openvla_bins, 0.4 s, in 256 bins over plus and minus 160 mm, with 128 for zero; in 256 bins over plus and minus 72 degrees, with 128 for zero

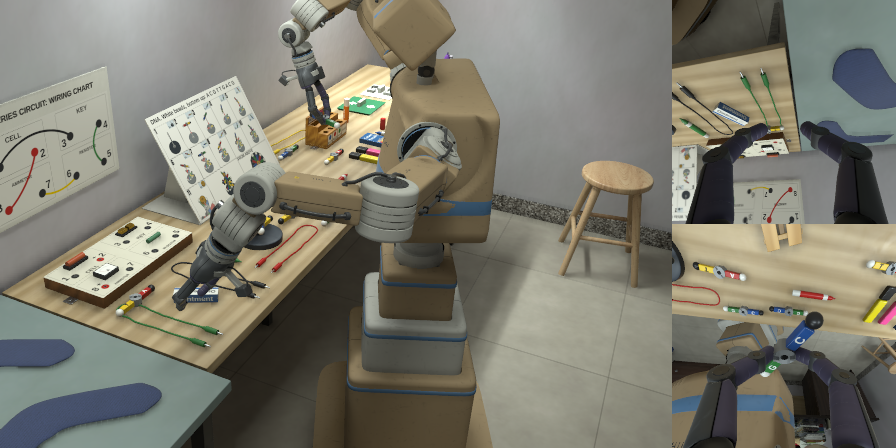R -32 -289 1904, 32 88 36, 33 -46 82, 18, tips 0 -17 145, 0 18 146. L -265 135 1299, -46 60 65, -55 39 -74, 38, tips 0 27 145, 0 -27 146. Base. Camera 910, 3 -87 -49

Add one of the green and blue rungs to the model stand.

128 128 127 128 128 128 8 128 128 128 128 128 128 128 128 128 128 128 128 77 128 128 128 128 128 128 165 206 132
